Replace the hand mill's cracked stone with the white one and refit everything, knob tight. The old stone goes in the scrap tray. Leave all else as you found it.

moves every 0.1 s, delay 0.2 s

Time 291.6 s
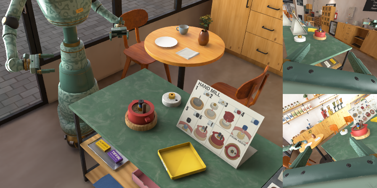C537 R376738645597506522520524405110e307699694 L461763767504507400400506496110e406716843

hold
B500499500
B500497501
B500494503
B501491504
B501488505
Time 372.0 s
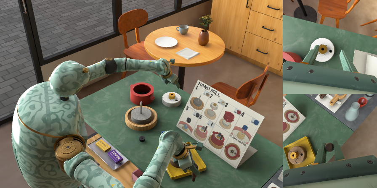C537 R558760467556583504507500400021e491723403 L552786649540584537568500427060e457734625

L500524504
L500511500
hold
L500500499
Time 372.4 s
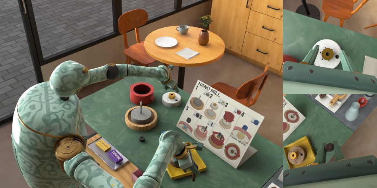C537 R558760467556583504507500400021e491723403 L552797653540583539570500429060e458740623

L500500499
L499501499
L497507498
L496515497
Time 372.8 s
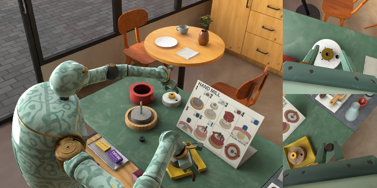C537 R558760467556583504507500400021e491723403 L552797652540583539570500428060e458740623

L497518498
L499517499
L499514500
L499511499
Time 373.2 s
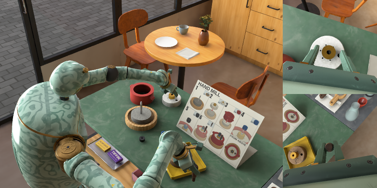C537 R558760467556583504507500400021e491723403 L551805651540583539570500429060e458743622

L499506500
L500501500
hold
hold
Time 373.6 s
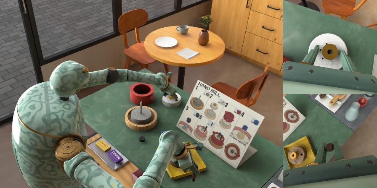C537 R558760467556583504507500400021e491723403 L551808651540583539570500428060e458745621

L499499500501500500460
L499499500501500500460
L500499500500500500460
L500499499500500500490
L500497499500500500490
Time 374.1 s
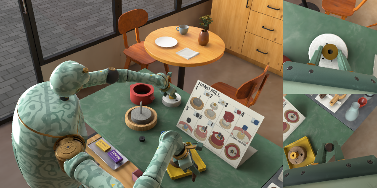C537 R558760467556583504507500400021e491723403 L550808651540583539570500428041e458745621

L500490499500501500490
L500480499500504500500
L499467498500510499500e489483517
L496458496500514499500e483480523
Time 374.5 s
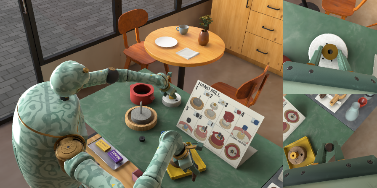C537 R559760467555583504507500400021e491723403 L551806651540583538568501427042e457744623

L493456494500516499500e480482524
L491457492501517499500e478484523
L486457490501518499500e473484523
L479456487500517499500e471484523
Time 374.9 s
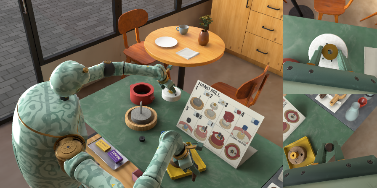C537 R559760467555583504507500400021e491723403 L549792649547584528552500414042e449736633

L472459483500516498500e465486523
L467463480501515498500e463487521
L462469478501512499500e464489518
L459474476500509499500e462492516
